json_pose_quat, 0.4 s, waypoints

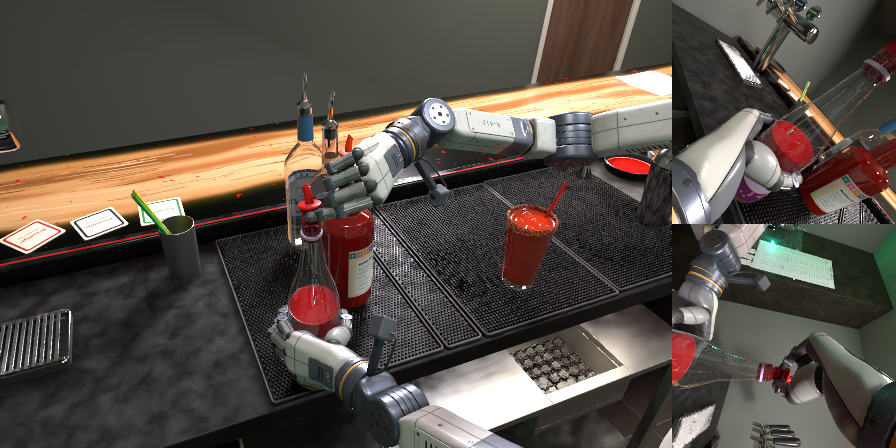R 585 105 314, 77 53 -37, -46 85 25, 6, tips 16 33 124, 16 61 125, 7 45 63, -10 43 56, -22 41 51. L 588 104 126, 37 -90 -23, -92 -38 0, 69, tips 15 -7 124, 21 -91 126, 4 -90 126, -12 -92 122, -28 -90 109. Camera 332 622 682, 33 -76 -56, -92 -39 0
{"right": {"position": [0.585, 0.105, 0.314], "rotation": [0.509, -0.136, 0.816, 0.239], "gripper": 0.006, "thumb": [0.016, 0.033, 0.124], "index": [0.016, 0.061, 0.125], "middle": [0.007, 0.045, 0.063], "ring": [-0.010, 0.043, 0.056], "little": [-0.022, 0.041, 0.051]}, "left": {"position": [0.588, 0.104, 0.126], "rotation": [0.343, 0.653, -0.436, 0.516], "gripper": 0.069, "thumb": [0.015, -0.007, 0.124], "index": [0.021, -0.091, 0.126], "middle": [0.004, -0.090, 0.126], "ring": [-0.012, -0.092, 0.122], "little": [-0.028, -0.090, 0.109]}}

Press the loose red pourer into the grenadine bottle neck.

{"right": {"position": [0.585, 0.106, 0.314], "gripper": 0.000, "thumb": [0.017, 0.038, 0.123], "index": [0.017, 0.053, 0.123], "ring": [-0.010, 0.044, 0.056], "little": [-0.021, 0.041, 0.052]}, "left": {"position": [0.588, 0.105, 0.126], "rotation": [0.344, 0.653, -0.435, 0.515], "gripper": 0.053, "thumb": [0.013, -0.024, 0.123], "index": [0.020, -0.089, 0.126], "middle": [0.005, -0.080, 0.125], "ring": [-0.012, -0.087, 0.122], "little": [-0.028, -0.089, 0.109]}}
